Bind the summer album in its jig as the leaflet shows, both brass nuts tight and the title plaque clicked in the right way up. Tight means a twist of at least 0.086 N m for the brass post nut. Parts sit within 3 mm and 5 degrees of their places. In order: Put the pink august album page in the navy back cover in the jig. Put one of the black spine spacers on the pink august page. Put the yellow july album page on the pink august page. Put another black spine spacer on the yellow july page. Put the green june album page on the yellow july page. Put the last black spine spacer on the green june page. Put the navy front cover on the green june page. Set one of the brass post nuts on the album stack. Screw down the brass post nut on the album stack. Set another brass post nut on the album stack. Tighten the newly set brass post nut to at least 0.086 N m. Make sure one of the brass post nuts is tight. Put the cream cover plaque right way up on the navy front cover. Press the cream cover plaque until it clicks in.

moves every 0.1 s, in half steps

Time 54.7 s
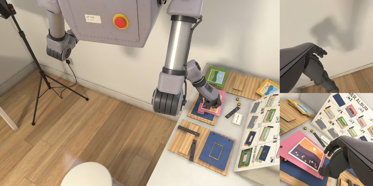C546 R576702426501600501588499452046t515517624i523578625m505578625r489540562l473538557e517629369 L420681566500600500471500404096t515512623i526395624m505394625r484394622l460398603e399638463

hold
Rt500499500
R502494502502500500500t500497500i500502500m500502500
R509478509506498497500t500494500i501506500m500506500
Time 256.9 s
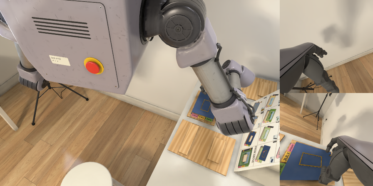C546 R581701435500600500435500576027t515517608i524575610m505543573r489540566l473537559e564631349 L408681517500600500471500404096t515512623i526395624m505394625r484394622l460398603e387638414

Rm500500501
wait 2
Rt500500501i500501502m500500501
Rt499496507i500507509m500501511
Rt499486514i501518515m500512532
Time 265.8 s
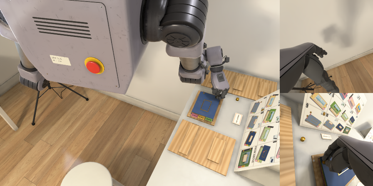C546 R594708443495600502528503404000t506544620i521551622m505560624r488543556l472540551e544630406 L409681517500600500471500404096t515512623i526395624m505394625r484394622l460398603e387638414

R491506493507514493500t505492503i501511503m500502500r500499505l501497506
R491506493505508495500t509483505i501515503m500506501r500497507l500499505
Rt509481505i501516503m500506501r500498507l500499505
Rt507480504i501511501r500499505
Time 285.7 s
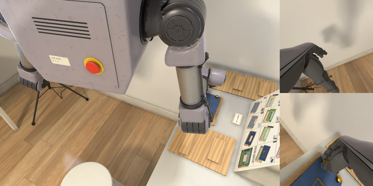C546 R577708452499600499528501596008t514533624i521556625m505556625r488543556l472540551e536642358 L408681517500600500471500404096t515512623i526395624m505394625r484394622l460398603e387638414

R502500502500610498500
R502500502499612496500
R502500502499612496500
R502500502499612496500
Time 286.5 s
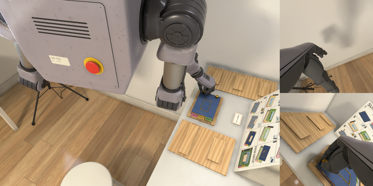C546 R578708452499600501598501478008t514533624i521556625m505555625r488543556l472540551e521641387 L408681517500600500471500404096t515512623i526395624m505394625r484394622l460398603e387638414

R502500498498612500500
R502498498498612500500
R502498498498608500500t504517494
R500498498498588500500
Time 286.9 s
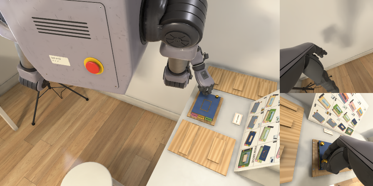C546 R578708451500600501543501410008t514533624i521556625m505555625r488543556l472540551e530633407 L408681517500600500471500404096t515512623i526395624m505394625r484394622l460398603e387638414

R500498498498564500500t503513496i500495498m500494497
R498498500498536502500t500504499i500498499m500498499
R498498502t499500500i500499500m500501500
Rt499499500i500500499
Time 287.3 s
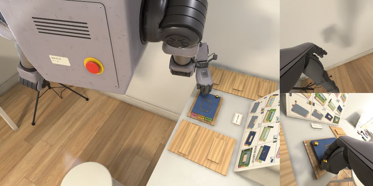C546 R578708451500600500514500401009t515532624i521557625m505556625r488543556l472540551e536628413 L408681517500600500471500404096t515512623i526395624m505394625r484394622l460398603e387638414

R498500502500496500500t499499500i500501500m500501500
R498500502500478500500
R498500502500456500500t500497500i500503500m500503500
R498500500500430500500t500496500i501507500m500507500r500499503l500499502
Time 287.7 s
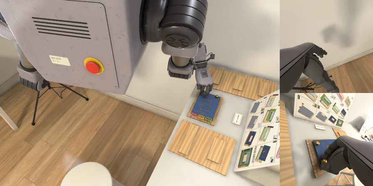C546 R578708452500600500525500403012t514531624i521559626m505558625r488543556l472540551e533630411 L408681517500600500471500404096t515512623i526395624m505394625r484394622l460398603e387638414

R500500500500406500500t501497500i501507500m500508500r500498506l500498505
R498502498500398498500t501500500i500504500m500505500r500497507l501498506
R498502498502394498500m500501500r500499505l500499505
R498500498502398500500i500499500r500500504l500499503
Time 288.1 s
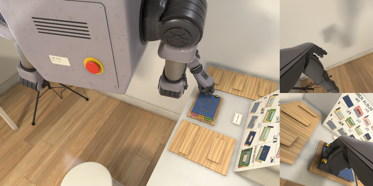C546 R578708452500600500580500440022t515528625i522565625m505565625r489540562l473538557e523639393 L408681517500600500471500404096t515512623i526395624m505394625r484394622l460398603e387638414

R500500498500396500500t500501500l500500502
R500500498502396498500r500500502
R500500498502396500500l500500501
R500500498502396500500
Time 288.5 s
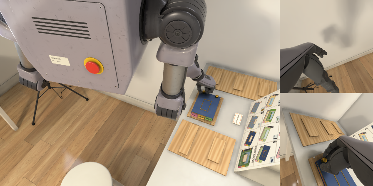C546 R577708451499600499598501522020t515529625i522564625m505564625r489540566l473538559e519644374 L408681517500600500471500404096t515512623i526395624m505394625r484394622l460398603e387638414

R502500500502396500500
R500500498502394502500
R502500498502396502500
R502498498502396502500
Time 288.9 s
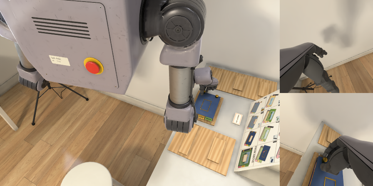C546 R577708451500600499555501584020t515529625i522564625m505564625r489540566l473538559e528644360 L408681517500600500471500404096t515512623i526395624m505394625r484394622l460398603e387638414

R502498500502396502500
R502500500502394502500
R502498500500396502500
R502498500500396502500
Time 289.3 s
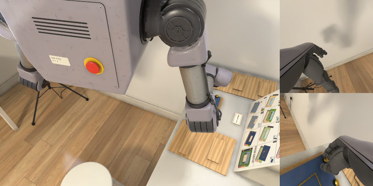C546 R577708451502600499482501598020t515529625i522564625m505564625r489540566l473538559e546640359 L408681517500600500471500404096t515512623i526395624m505394625r484394622l460398603e387638414

R502498502501394504500
R502498502501396504500
R502496502499396504500
R500498502498396502500
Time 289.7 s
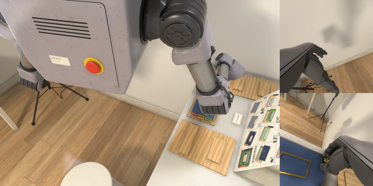C546 R578708450501600500419501558020t515529625i522564625m505564625r489540566l473538559e557635375 L408681517500600500471500404096t515512623i526395624m505394625r484394622l460398603e387638414

R501498504498394502500
R500498502498396502500
R500496502498398502500t500502500i500498500m500498500
R498496502496414501500i500499500m500499500
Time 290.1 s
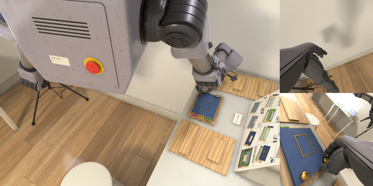C546 R578708451500600502401501485020t515530625i522564625m505564625r489540566l473538559e556628401 L408681517500600500471500404096t515512623i526395624m505394625r484394622l460398603e387638414

R498496502496440501500t501508498i500496499m500496499r500500499l500500499
R498498498498466500500t500502500i500498500m500498500r500500501l500500501
R500498498498488500500t500505498i500497499m500497499r500500499l500500499
Rt501510497i500495499m500496498r500500497l500500498
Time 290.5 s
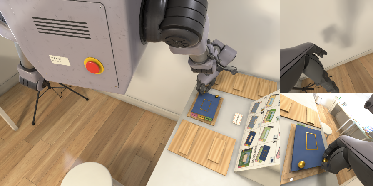C546 R578708451500600500409500458013t515533624i522561625m505561625r489540566l473537560e554623411 L408681517500600500471500404096t515512623i526395624m505394625r484394622l460398603e387638414

Rt501515495i499493498m500494497r500500497
Rt501511497i500496499m500495498r500500497l500500497
Rt500508497r500500497
Rl500500498
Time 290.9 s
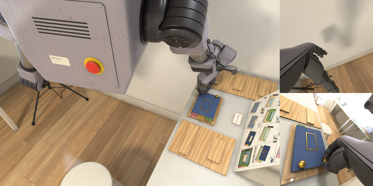C546 R578708451500600500409500458008t516536623i521558624m505560624r489540562l473538556e554623411 L408681517500600500471500404096t515512623i526395624m505394625r484394622l460398603e387638414

Rr500500497l500500498
Rr500501497l500500498
hold
R498500500500504500500t500509498r500501498l500501498
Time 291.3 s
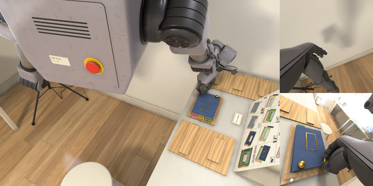C546 R578708451500600500409500458009t515535623i521558624m505560624r488541558l473538554e554623411 L408681517500600500471500404096t515512623i526395624m505394625r484394622l460398603e387638414

R498500500500522500500
R498500500500544500500t501511497i500497499m500495498r500501498l500501498
R498500498500570500500t501509497i500498499
R498502498502592500500r500501499l500501499
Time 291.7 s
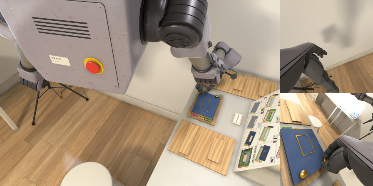C546 R578708451500600499400500497008t515536623i521558624m505560624r488542556l473539552e556628401 L408681517500600500471500404096t515512623i526395624m505394625r484394622l460398603e387638414

R498502498502602500500t500510497i500497499
R500500500500492500500t500511496i500496499m500494498l500501499
hold
Rm500492497
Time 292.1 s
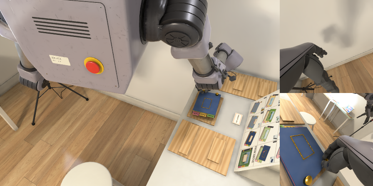C546 R578708451501600500400501503005t516538623i521555623m505561625r488543556l472540551e557630395 L408680518500600501471501404096t515512623i526395624m505394625r484394622l460398603e387638414

Rt499509497m500491496l500501500
hold
Rt500506498m500492497
hold
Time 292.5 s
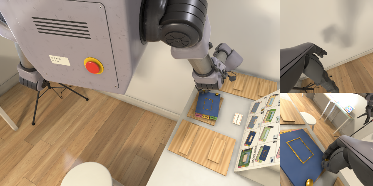C546 R578708451501600500400501503006t516537623i521555623m505561625r488543556l472541551e557630396 L408681517500600500471500404096t515512623i526395624m505394625r484394622l460398603e387638414

Rt500504499i500500501m500495498
R501500504500498500500t500501500i500501500m500499500
R501498506t500499500m500501500
hold
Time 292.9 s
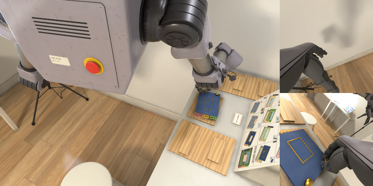C546 R578708452500600500400501502008t516536623i521556623m505562626r488543556l472541551e557630397 L408681517500600500471500404096t515512623i526395624m505394625r484394622l460398603e387638414

R500500500500496502500i500501500m500501500
R500500500500484502500t500499500i500502500m500501500
R500500502500470500500t500498500i500503500m500502500
R500500502500454500500i500502500
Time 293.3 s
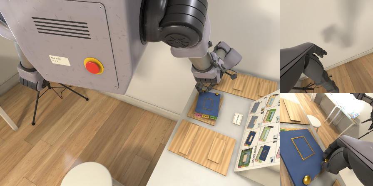C546 R578708451500600500401500486011t516534623i521558623m505564626r488543556l472541551e557628401 L408681517500600500471500404096t515512623i526395624m505394625r484394622l460398603e387638414

R498500502500448500500t499498501i500505502m500498499r500497510l501497509
R500498502500456500500t500506499i500501501m500495498r500498509l501497508
R498500500500468498500t501512497i500497500m500492497r500499504l500499504
R500500500500484498500t501514495i500494498m500493497r500500497l500500498
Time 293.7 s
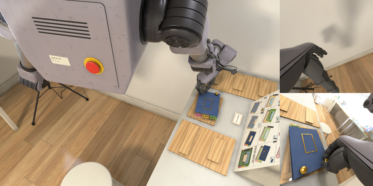C546 R578708452500600500409500458008t516537623i521558624m505562625r489541563l473538557e554623411 L408681517500600500471500404096t515512623i526395624m505394625r484394622l460398603e387638414

Rt500509497i500496499m500494498r500500497
Rt500507498m500493498r500500497l500500498
Rt500508497i500499500m500491497r500501497l500500498
Rt500509497i500498499l500501498
Rt500511496m500490496r500501497l500501498
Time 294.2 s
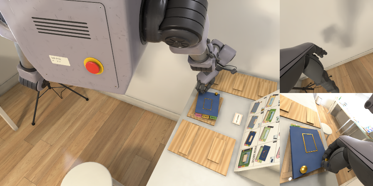C546 R578708452500600500409500458006t516538623i521556624m505561625r488541559l473538554e554622412 L408681517500600500471500404096t515512623i526395624m505394625r484394622l460398603e387638414

Ri500498499l500501498
Rr500501498l500501498
Rt500511496r500501499
hold
R500500500500506500500
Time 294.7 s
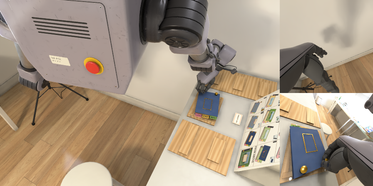C546 R578708452500600500409500458005t516538623i521555623m505561625r488542556l472540551e554622412 L408681517500600500471500404096t515512623i526395624m505394625r484394622l460398603e387638414

R500500500500518500500
R498500498500534500500
R497500496500552500500
R497502496500562500500
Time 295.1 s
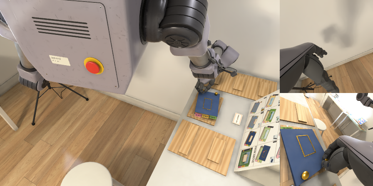C546 R577708452500600500402500480005t516538623i521554623m505561625r488543556l472540551e555627404 L408681517500600500471500404096t515512623i526395624m505394625r484394622l460398603e387638414

R498502498500566500500
R496500499500568500500
R496500499502568502500
R496502499502568502500
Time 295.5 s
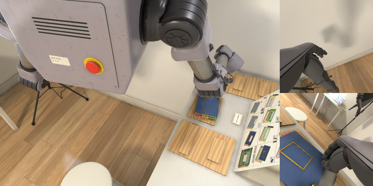C546 R577708451500600499404500529004t516538623i521554623m505561625r488543556l472540551e557633387 L408681517500600500471500404096t515512623i526395624m505394625r484394622l460398603e387638414

R496502501500568500500
R496500501500568500500
R496500501502570500500
R496502501502568500500
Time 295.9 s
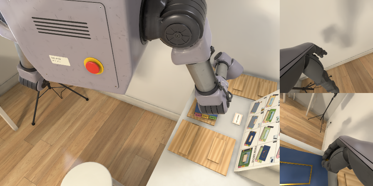C546 R576708452500600499430500571004t516539623i521554623m505561625r488543556l472540551e555637371 L408681517500600500471500404096t515512623i526395624m505394625r484394622l460398603e387638414

R496502503502568500500
R496502503500568500500
R498502502500568498500t500510497i500499500m500489495l500501499
R498502502500568498500
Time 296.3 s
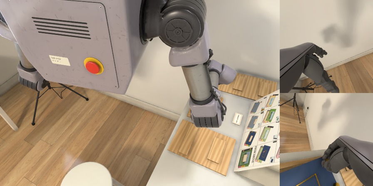C546 R575708452499600499467500595004t516539623i521554623m505561625r488543556l472540551e547640361 L408681517500600500471500404096t515512623i526395624m505394625r484394622l460398603e387638414

R499502504500568498500
R499502504500566498500
R499502504500568498500
R499502504500570498500
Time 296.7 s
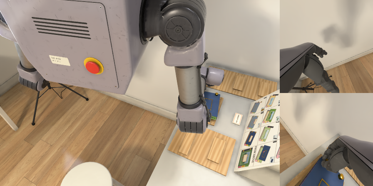C546 R575708453500600500522500598004t516538623i521554623m505561625r488543556l472541550e535643359 L408681517500600500471500404096t515512623i526395624m505394625r484394622l460398603e387638414

R499502504500568498500
R500502502500566498500
R500502502500568498500
R503502504498568498500
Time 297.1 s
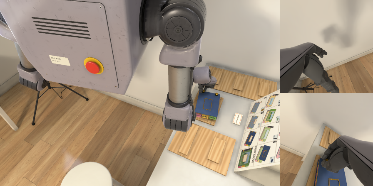C546 R575708454500600501566500575004t516538623i521554623m505561625r488543556l472541550e524644363 L408681517500600500471500404096t515512623i526395624m505394625r484394622l460398603e387638414

R503502504498568500500
R503502504500568500500
R502502502500568498500
R503502504498568498500
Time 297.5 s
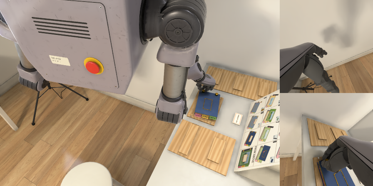C546 R576708454500600501594500534004t516538623i521554623m505561625r488543556l472541550e519644373 L408681517500600500471500404096t515512623i526395624m505394625r484394622l460398603e387638414

R502502502498568500500
R502500502498568500500
R502502502498568500500
R504502501500568500500
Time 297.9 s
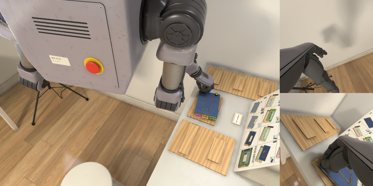C546 R577708455500600500599500485004t516539623i521553623m505561625r488543556l472541550e519642385 L408681517500600500471500404096t515512623i526395624m505394625r484394622l460398603e387638414

R504500499500568500500
R504500499498568500500
R504502499498568502500
R504502499500568502500t499510497i500499500m500488495
